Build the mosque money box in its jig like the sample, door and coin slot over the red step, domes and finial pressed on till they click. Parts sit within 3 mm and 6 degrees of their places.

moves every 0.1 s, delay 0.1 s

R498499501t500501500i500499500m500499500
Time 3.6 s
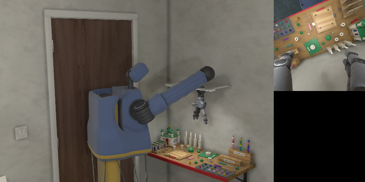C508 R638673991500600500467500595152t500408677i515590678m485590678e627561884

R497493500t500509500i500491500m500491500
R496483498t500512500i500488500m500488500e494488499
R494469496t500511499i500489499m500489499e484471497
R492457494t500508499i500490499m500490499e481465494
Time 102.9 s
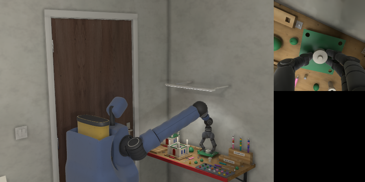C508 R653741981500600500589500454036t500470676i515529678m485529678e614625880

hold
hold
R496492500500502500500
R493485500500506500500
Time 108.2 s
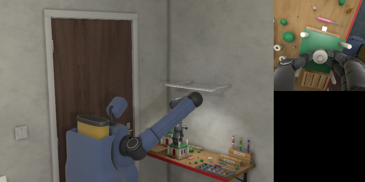C508 R588722982498600500442499419036t500471676i515529678m485529678e604607876

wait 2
R499498500t500510498i500491498m500491498
R499497500t500503499i500497499m500497499
Rt500499500i500501500m500501500
R498495500t500498500i500502500m500502500
R498490499t500497500i500503500m500503500
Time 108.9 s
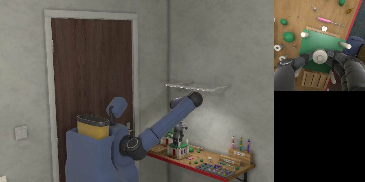C508 R588722982498600500442498419039t500469676i515530678m485530678e604607876

R498485499500500499500t500496500i500504500m500504500
R502480502500501499500t500494500i500506500m500506500
R507478508500501499500
R516479517
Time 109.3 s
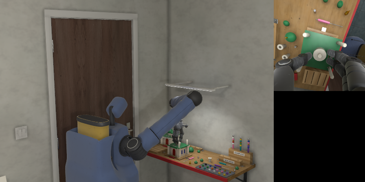C508 R588717982498600500441499419048t500465676i515534678m485535678e602604875

R522483525e488496520
R524488531t500499500e487499527
R523495533500501499500e488504531
R520504534
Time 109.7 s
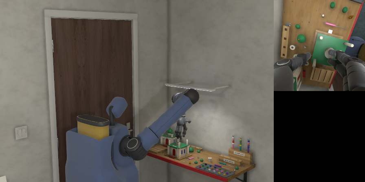C508 R597710991498600500441499419053t500462676i515537678m485538678e597602882

R517511534
R514517534
R510521534
R504524533
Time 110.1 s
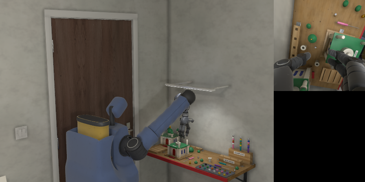C508 R605714999498600499440498420054t500461676i515537678m485538678e593607897

R498527531501500498500
R493530530501501498500
R490532529
R489528526
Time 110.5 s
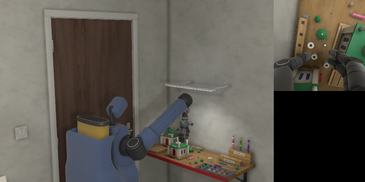C508 R606725999499600499440499420054t500461676i515537678m485538678e590617911

R491523521
R493517513
R496513506
R498506502
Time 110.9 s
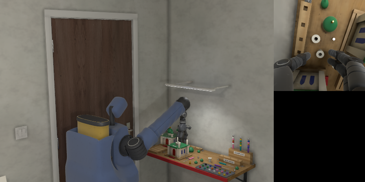C508 R603736999500600499440499420054t500461676i515537678m485538678e588625920

hold
hold
hold
R498501499t500505500i500495500m500495500
R497504499e499503503
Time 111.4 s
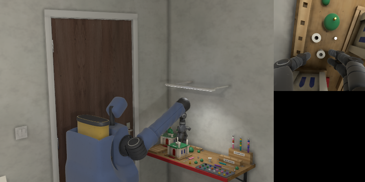C508 R602738999500600500440500420054t500461676i515537678m485538678e588626921

R497507499t500505500i500495500m500495500
R497507499t500505500i500495500m500495500
R498507499t500505500i500495500m500495500
R499505499t500505500i500495500m500495500
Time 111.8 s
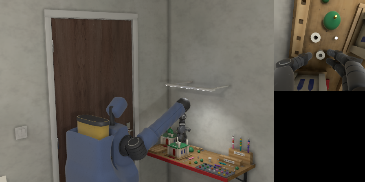C508 R602741999500600500440500420043t500467676i515532678m485532678e588627921

Rt500505500i500495500m500495500
Rt500505500i500495500m500495500
R498499500t500505500i500495500m500495500
Rt500505500i500495500m500495500
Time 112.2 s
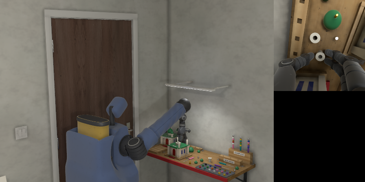C508 R602743999500600500440500420030t500473676i515526678m485526678e589627921

Rt500505500i500495500m500495500
Rt500505500i500495500m500495500
Rt500501500i500495500m500495500
R499498500t500502499i500498499m500498499
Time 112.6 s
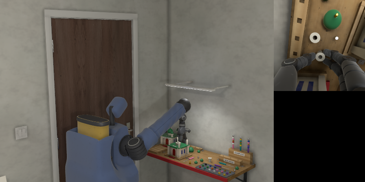C508 R602743999500600500440500420020t500478677i515521678m485521678e589628921

R499496500t500508497i500495498m500494498
R499494500t500514494i500492496m500491496
R498491500t500515494i500491496m500489496
R498489499i500490497
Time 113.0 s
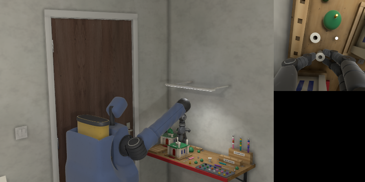C508 R602742999500600500440500420017t500480676i515519678m485520678e589627921

R499489499m500489496
R499491500
R499494500
hold
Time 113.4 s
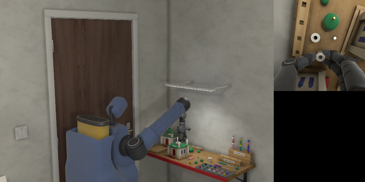C508 R602738999500600500439500420016t500480676i515519678m485520678e588625920

hold
hold
R497493498
R496487495
R494479489
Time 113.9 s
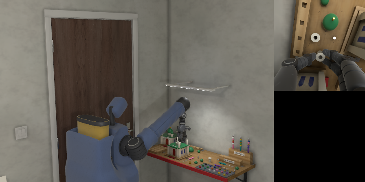C508 R602737999500600500440500420016t500480676i515519678m485520678e588624920

R492473484
R490463478
R488458474
R488457474499500501500e498474477
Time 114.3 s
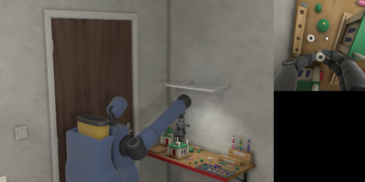C508 R599726999500600500439500420016t500480676i515519678m485520678e589617912

R488461476e496476480
R488465477
R487470476498500501500
R487477476498500502500
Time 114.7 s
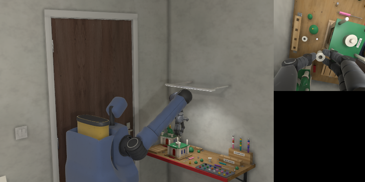C508 R594710999500600500439500420016t500480676i515519678m485520678e589605901

R488484477498500503500
R490495483
R493503490498500501500
R496504496
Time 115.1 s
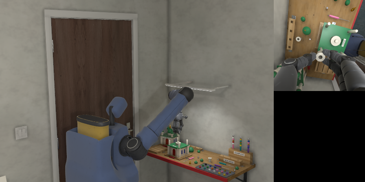C508 R590703999497600499440497420016t500480676i515519678m485520678e590601893

hold
hold
hold
hold
R499500500
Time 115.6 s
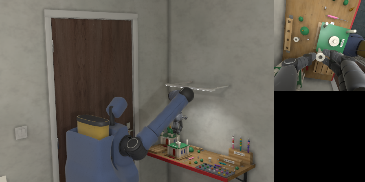C508 R589705999497600497440496420016t500480676i515519678m485520678e591601893

R498501500
R498502500
R498502500501500500500
R498502500
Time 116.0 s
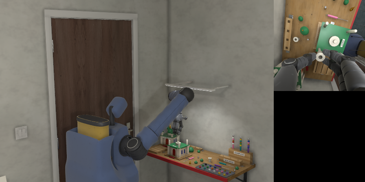C508 R589706999497600497440496420016t500480676i515519678m485520678e591602893

R499501499
R498502500
R498503500
R498508500
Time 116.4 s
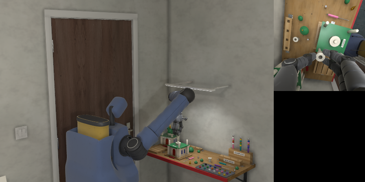C508 R589707999497600498440496420016t500480676i515519678m485520678e592602892

R499513500
R499517501
R499518501e504509505
R498516500e503508505
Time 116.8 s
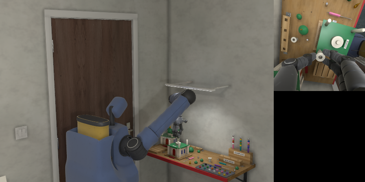C508 R589713999496600498440496420016t500480676i515519678m485520678e594605893

R498513500500500499500e504509504
R499507500
hold
Rt500512496m500488496
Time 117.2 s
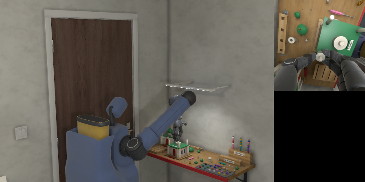C508 R589718999497600498440496420016t500480676i515519678m485520678e595608894

hold
Rt500509497i500493497m500491497
Rt500503499i500498499m500497499
R499498500t500499500i500501500m500501500
R499497500t500498500i500502500m500502500
R498495500t500497500i500503500m500503500
R498490500500501500500t500496500i500504500m500504500
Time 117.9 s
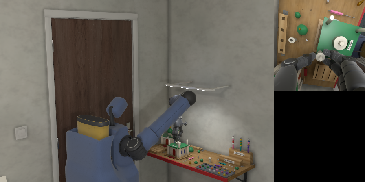C508 R589718999497600498440496420020t500478676i515520678m485521678e595608894

R500484501500502500500t500488500i500514500m500513500
R502477503500506500500t500488500
R504473505500511499500i500509500m500508500
R509478509500518499500e493496507
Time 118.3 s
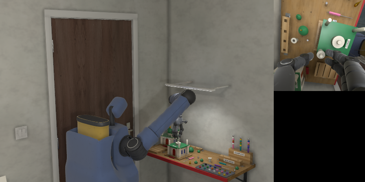C508 R590711999497600498435496424044t500467676i515533678m485533678e593605894

R514488515500525499500e489496512
R519504519500529499500e493506518
R522515520500531498500
R525520517500530498500
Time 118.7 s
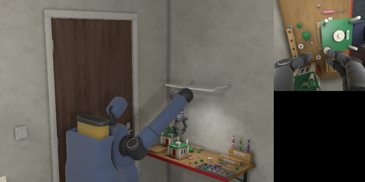C508 R596707999497600499414497449047t500465676i515534678m485534678e590604898

R525520515501528498500
R523523514501522498500
R520528514500517498500
R518534516500515499500
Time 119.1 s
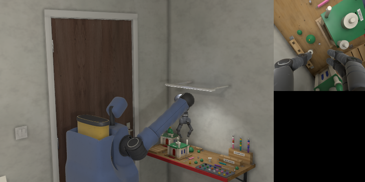C508 R607717999499600500401499486047t500464676i515534678m485534678e593615905

R517537518500514499500
R515533516500512499500
R512526512501509499500e501523516
R507518506501505499500
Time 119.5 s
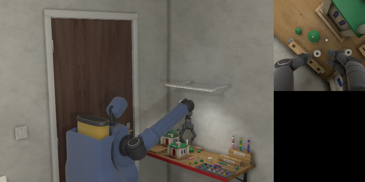C508 R614732999499600499400499507047t500464676i515534678m485534678e595628914

R502512502501502499500
R500505501501501499500
hold
R498499500
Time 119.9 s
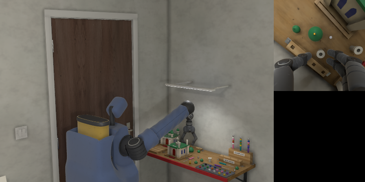C508 R617738999500600500401500512047t500464676i515534678m485534678e596631916

R498499500
hold
hold
R498501500t500504501i500495501m500495500
R497503500i500495501
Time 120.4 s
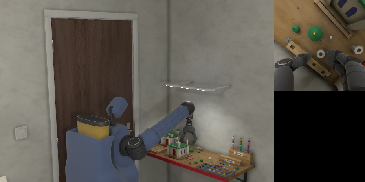C508 R617738999500600500401500512047t500464676i515534678m485534678e596631916

R497506499t500504500i500495500m500495500
R498507499t500505500i500494500m500495500
R498507499t500506500i500494500m500495500
R498504499i500494500m500495500
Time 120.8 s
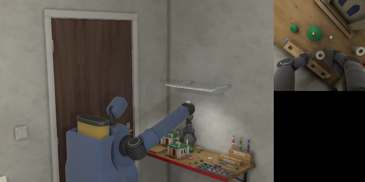C508 R617741999500600500401500512037t500469677i515528678m485528678e597633916

R498501499t500505500i500494500m500495500
Rt500505500i500494500m500495500
R499499500t500505500i500494500m500495500
Rt500505500i500494500m500495500
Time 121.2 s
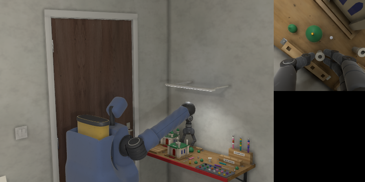C508 R616743999500600500401500512024t500476677i515521679m485522678e597634915

Rt500503499i500497499m500498499
Rt500508497i500493497m500494498
R499496500t500514494i500489495m500490496
R499493500t500515494i500489496m500489496
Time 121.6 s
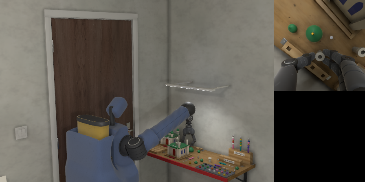C508 R616743999500600500401500512020t500478677i515519679m485521678e597634916

R498490500t500515494i500489496m500488496
R498489499t500514495m500489496
R499490500
R499492500
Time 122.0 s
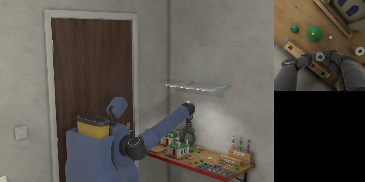C508 R616740999500600500401500512016t500479676i515518678m485519678e597632915

R498495500
hold
hold
hold
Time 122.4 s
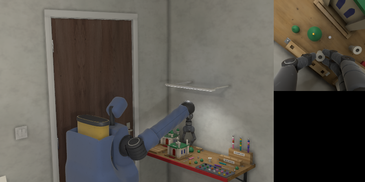C508 R616738999500600500401500512016t500479676i515518678m485519678e596631915

hold
R498493496
R497487491
R496480482
R494474473
R491467464e509476467
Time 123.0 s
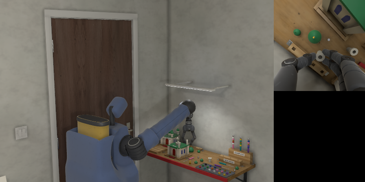C508 R616734999500600500401500512016t500479676i515518678m485519678e598628911

R490463459e504467462
R489460456e500462460
R489460456499500501500e501467460
R490463459e503476462
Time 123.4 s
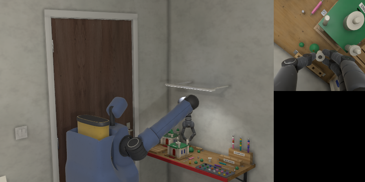C508 R612719999500600501401500512016t500480676i515518678m485519678e600614893

R492469463e504483466
R492475466500500502500e505488468
R492482471500500503500
R495493478501500503500
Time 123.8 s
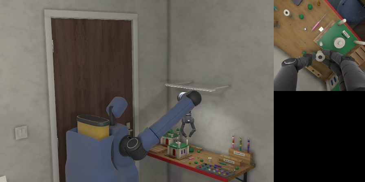C508 R609706987499600502401499512016t500480676i515518678m485519678e602604876

R498501487501500503500
R499503494t500511496i500490497m500492497
Rt500509497i500492497m500493498
hold
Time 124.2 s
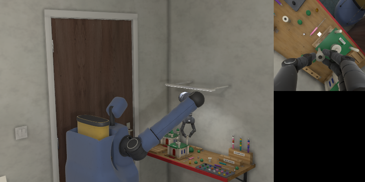C508 R608705980496600503401495512016t500480676i515518678m485519678e605605868

hold
hold
hold
R499500500
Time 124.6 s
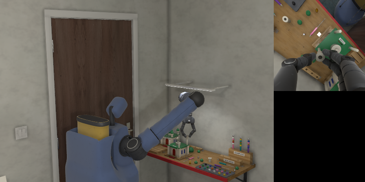C508 R608705980496600503401495512017t500479676i515517678m485519678e605605868

hold
hold
hold
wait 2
R498499499500500499500
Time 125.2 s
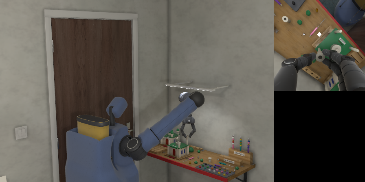C508 R608706980496600503401495512017t500479676i515517678m485519678e605605868

hold
R498499500
R498500500
R498502500
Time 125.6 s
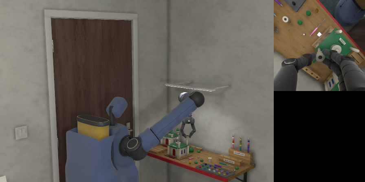C508 R607706980496600503401496512017t500479676i515517678m485519678e605605868

R499504500
R499508500
R499513500
R499517500
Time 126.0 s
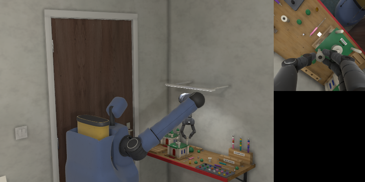C508 R607709980496600503401496512017t500479676i515517678m485519678e606606868

R499518500
R499516500
R499512501e504507502
R498506500
